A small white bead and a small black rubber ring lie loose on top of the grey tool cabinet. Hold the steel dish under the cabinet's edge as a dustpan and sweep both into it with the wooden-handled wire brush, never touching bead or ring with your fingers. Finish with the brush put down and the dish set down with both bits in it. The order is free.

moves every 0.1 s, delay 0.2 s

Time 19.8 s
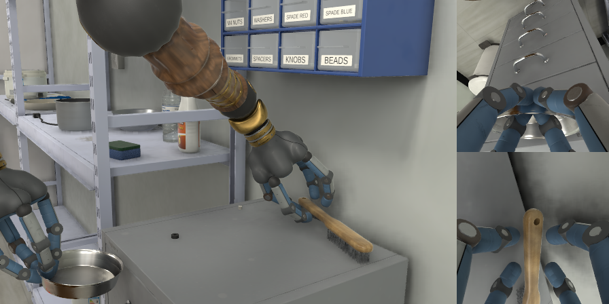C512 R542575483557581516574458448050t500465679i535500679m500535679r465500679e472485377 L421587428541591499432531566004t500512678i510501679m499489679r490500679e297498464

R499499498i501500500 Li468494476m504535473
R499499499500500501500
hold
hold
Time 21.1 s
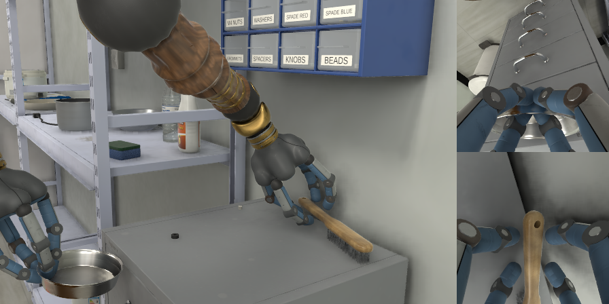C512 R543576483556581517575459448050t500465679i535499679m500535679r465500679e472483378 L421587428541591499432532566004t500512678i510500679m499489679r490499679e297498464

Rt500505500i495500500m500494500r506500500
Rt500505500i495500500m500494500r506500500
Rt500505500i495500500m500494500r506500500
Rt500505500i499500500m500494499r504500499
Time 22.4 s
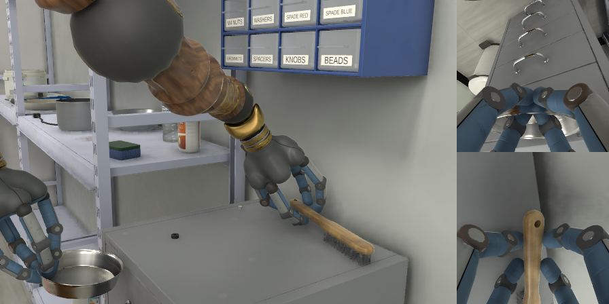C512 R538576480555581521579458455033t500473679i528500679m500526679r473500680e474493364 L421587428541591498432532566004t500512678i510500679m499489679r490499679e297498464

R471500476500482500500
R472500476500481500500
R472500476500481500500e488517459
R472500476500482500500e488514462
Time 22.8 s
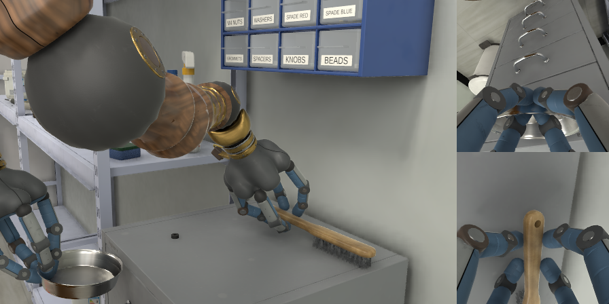C512 R525576469546581537589458480033t500473679i528500679m500526679r473499680e471505342 L421587428541591499432532566004t500512678i510500679m499489679r490499679e297498464

R472500476500482500500e486513464
R474499478500482500500
R476499480500484500500
R482500485499488501500
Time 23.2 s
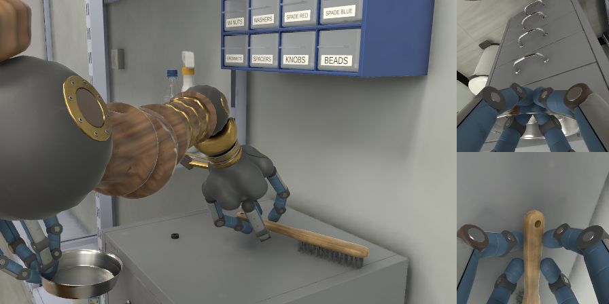C512 R512576459534580549591458506033t500473679i528500679m500526679r473499680e464513324 L421587428541591499432532566004t500512678i510500679m499489679r490499679e297498464

R489500490499492501500
R495500494i496499498m499498499r504502498
R498500497500499500500
R499499499
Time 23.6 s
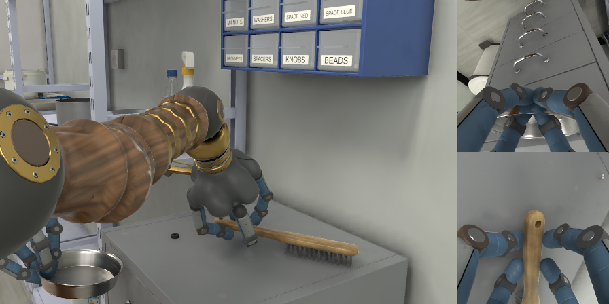C512 R504576453525581554588458523033t500473679i528501679m500526679r473499680e460515314 L421587428541591499432532566004t500512678i510500679m499489679r490499679e297498464

hold
Ri498499499r503501499
Rt500501500i499499500m500499500r501500500
Rt500499500i501500500m500501500r499500500
Ri501500500
R500498499t500498500i502500500m500502500r498500500
R500499499497500501500t500497500i503500500m500503500r498501500
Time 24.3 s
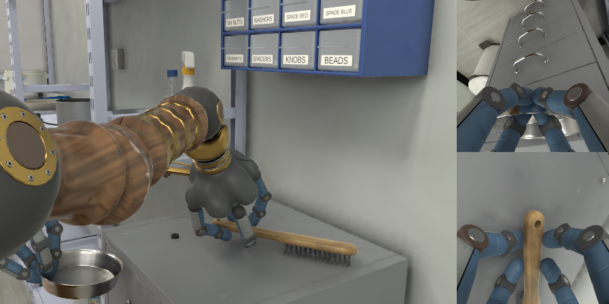C512 R504576453524581554588458523034t500472679i529500679m500527679r472499680e460515314 L421587428541591499432531566004t500512678i510500679m499489679r490499679e297498464

R500499499494500503500t500495500i505500500m500506500r495501500
R501498500490500505500t500492500i508500500m500509500r491501499
R501498501487500506500i505500500r493500499
R501498502486500507500m500505500e534477530
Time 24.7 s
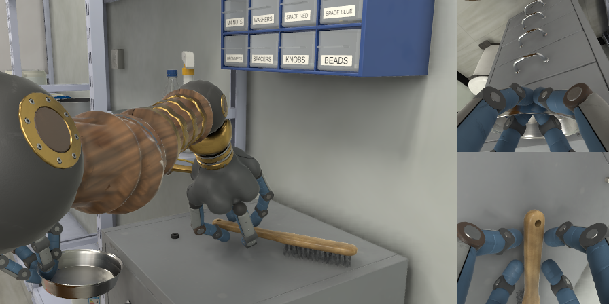C512 R504576453523583550589461525041t500469679i532500679m500530679r470500680e463514316 L421587428541591499432531566004t500512678i510500679m499489679r490499679e297498464

R501498502485500507500r499500500
R501498501485501507500
R501498501485501508500
R501498502485500508500
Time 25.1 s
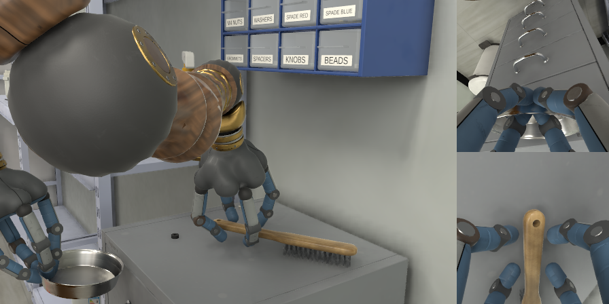C512 R504576453513595528592478532054t500463679i537500679m500537679r463500679e476505328 L421587428541591499432531566004t500512678i510500679m499489679r490499679e297498464

R501498502485500507500 Li469492477m506536472r536503470
R501499501488500506500
R501499501491500504500
R500498499495500502500
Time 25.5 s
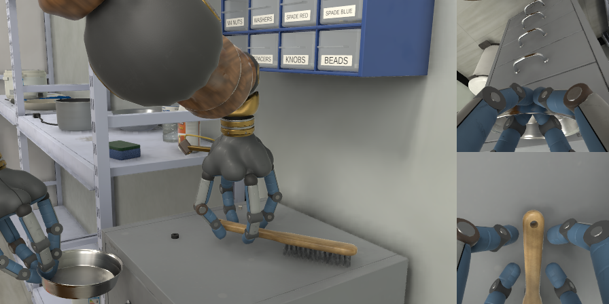C512 R504576454503600506594495535055t500463679i537500679m500537679r463500679e483495345 L421587428541591499432531566004t500512678i511500679m499489679r490499679e297498464

hold
R500499498
hold
hold
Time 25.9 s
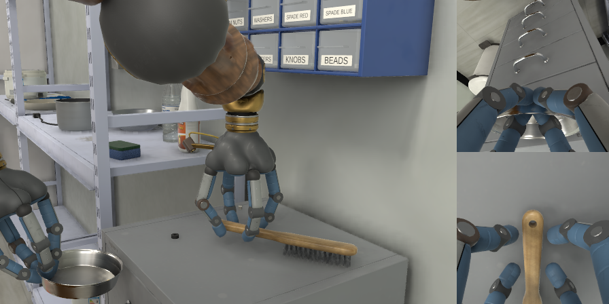C512 R504576454500600500594500535055t500463679i537500679m500537679r463500679e485490352 L421587428541591499432531566004t500512678i511500679m499489679r490499679e297498464

hold
hold
R500500499
hold
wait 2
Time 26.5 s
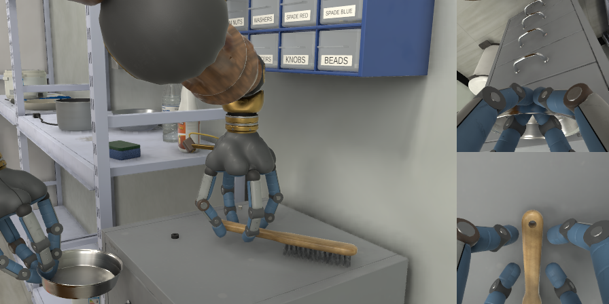C512 R505576454500600500594500535055t500463679i537500679m500537679r463500679e485490352 L421587428541591499432532566004t500512678i511500679m499489679r490499679e297498464

Rt500506500i495500500m500495500r505500500
Ri494500500m500494500
Rt500506500i494500500m500494500r505500500
Rt500506500i494500500m500494500r506500500
Rt500506500i494500500m500494500r505500500
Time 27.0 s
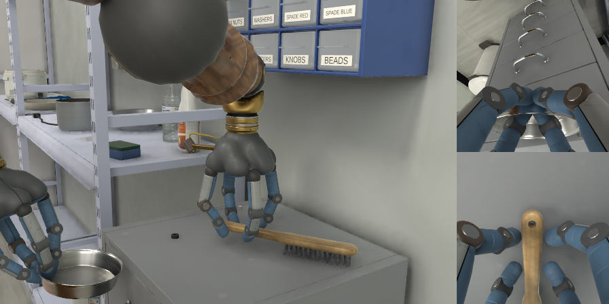C512 R505576454500600500594500535045t500468679i532500679m500533679r467500679e485490352 L421587428541591499432532566004t500512678i511500679m499489679r490499679e297498464

Rt500506499i494500499m500494499r506500499
Rt500501499i498499499m500493499r506500499
Rm500498499r505500500
Rt500509496i487499494m500489495r510500495
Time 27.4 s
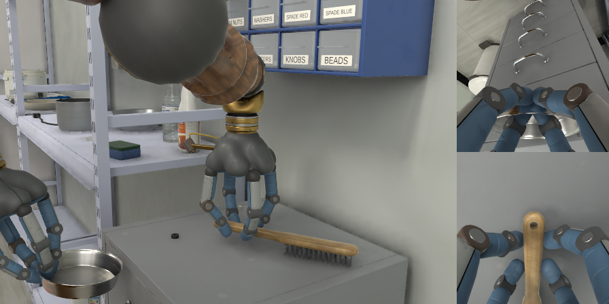C512 R505576454500600500594500535034t500473680i528501680m500527679r472500679e485490352 L421587428541591499432532566004t500512678i511500679m499489679r490499679e297498464

Rt500519491i474500486m499477487r522501487
Rt500526485i463500477m499466478r532501478
Ri464498477r532501479
R499498499500498500500r531501480
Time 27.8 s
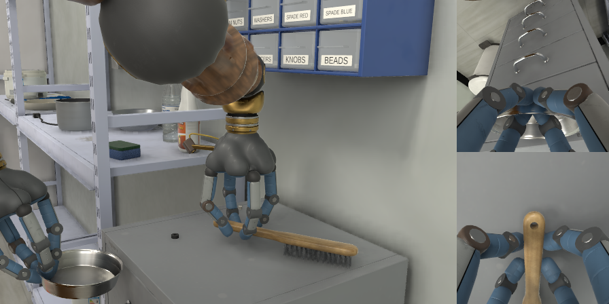C512 R505576454500600500594500535028t500476678i525502678m501524678r476499678e485490352 L421587428541591499432532566004t500512678i511500679m499489679r490499679e297498464

R499496499500493500500t500522487i466495478r530502481
R499494498500489500500
R500495498500485500500e507493500
R500497498500483500500e508492501
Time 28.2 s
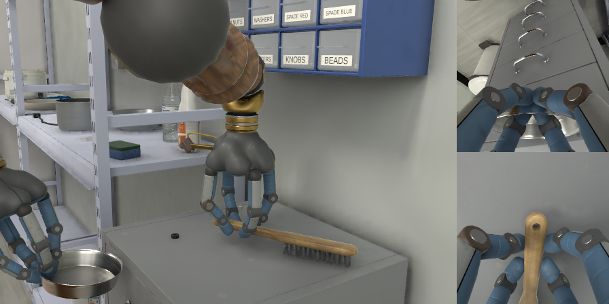C512 R504575454500600500591500541026t500477677i524503678m500523678r477498677e485490352 L421587428541591499432532566004t500512678i511500679m499489679r490499679e297498464

R500498499500482500500i467494479r531504481
R500498499500482499500
R499498499500482499500 Lt500477484i469491478r536503471
R499498499500482500500i466493478r531504480
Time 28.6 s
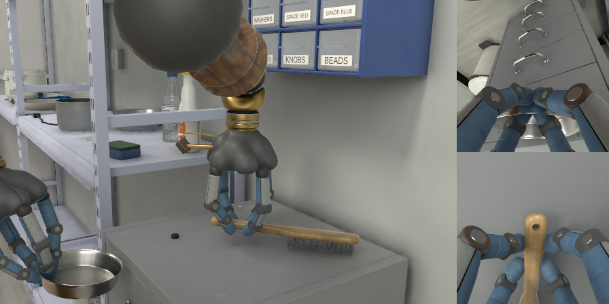C512 R505575454499600500577501563026t500477677i524503678m500523678r477499677e488488352 L421587428541591499432531566004t500512678i511500679m499489679r490499679e297498464

R499498499500483500500
R500498499500483499500
R500498499500482499500
R500499499500482500500
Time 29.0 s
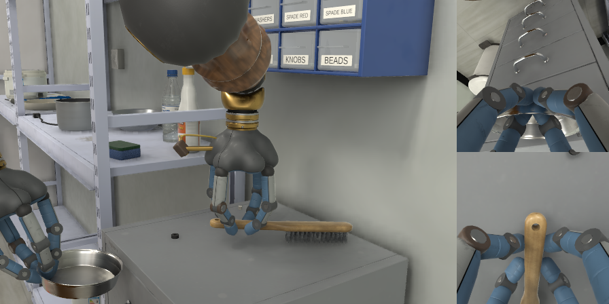C512 R504575454499600500557501582026t500477677i524503678m501523678r477499677e489486352 L421587428541591499432532566004t500512678i511500679m499489679r490499679e297498464

R499499498500483500500i466492479r531505480e506493502
R499498498500483499500
R500498499501482499500
R500499499501482500500
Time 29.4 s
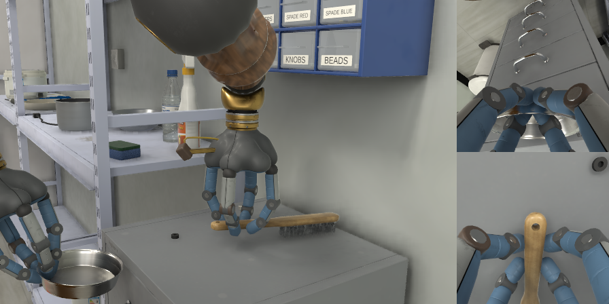C512 R504575453499600499533501594027t500477677i524503678m501523678r477499677e491484352 L421587428541591499432532566004t500512678i511500679m499489679r490499679e297498464

R500499498500483500500
R500498499500483499500i466491478r530506480
R501498500501482499500
R502498501501482500500
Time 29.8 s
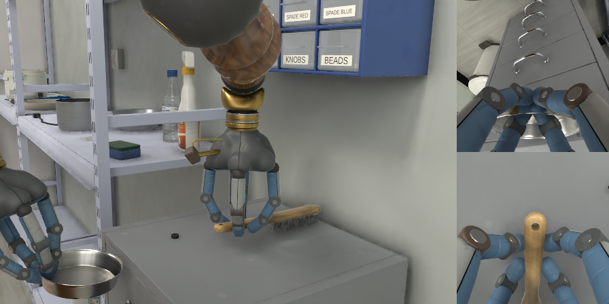C512 R504575453499600499506501600027t500477677i524503678m501523678r477499677e492482352 L421587428541591499432532566004t500512678i511500679m499489679r490499679e297498464

R505498503500483500500e504489508
R507498506500483498500
R508497509499483495500m497467478
R508498510497484493500
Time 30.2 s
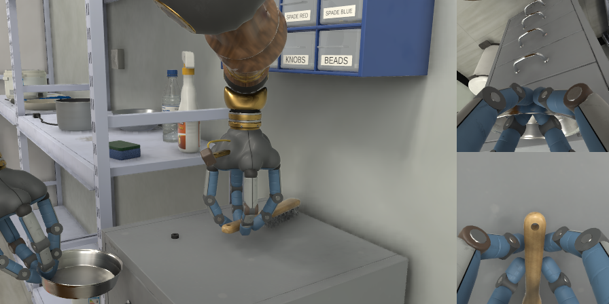C512 R506575455500600499479501598027t500477677i525502678m502523678r477500677e494480354 L421587428541591499432531566004t500512678i511500679m499489679r490499679e297498464

R509497511497485492500
R509497511498485491500
R510498511498485491500i466490477
R512498512499485491500
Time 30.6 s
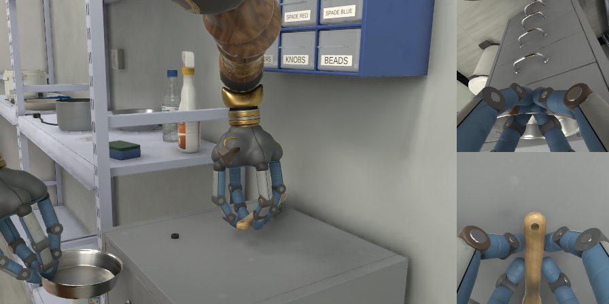C512 R510574460510599495456509589027t500477677i524502678m502523678r477500677e493474363 L421587428541591499432532566004t500512678i511500679m499489679r490499679e297498464

R513498512500485491500
R514499512500484491500
R515498512501484491500e500492510
R514498512501484492500 Lm507537471r536504471
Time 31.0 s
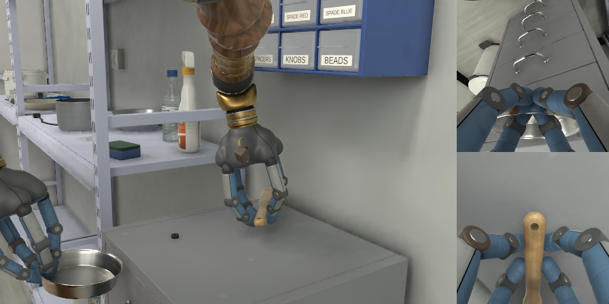C512 R517574466524597497438518576027t500477678i525502678m502523678r477500677e491471369 L421587428541591499432531566004t500512678i511500679m499489679r490499679e297498464

R515498511502484492500
R516499511502484493500t501522487m495467478r530506480
R516499510503484493500
R515499510503484492500
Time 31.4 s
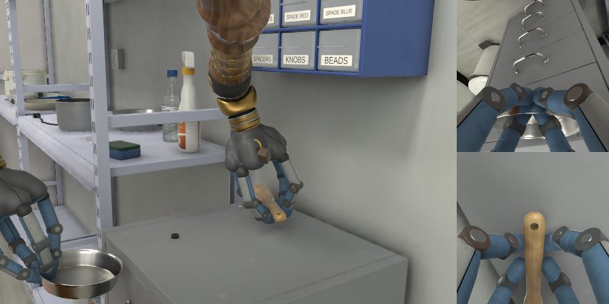C512 R524574472535594504423526559027t500477678i525502678m502523678r477500677e491468372 L421587428541591499432532566004t500512678i511500679m500489679r490499679e297498464

R514499509504484493500t501522487i465490477
R513499507504484494500t501522487
R514499505504484494500t501522487
R513499505504483495500t501522487i466489477
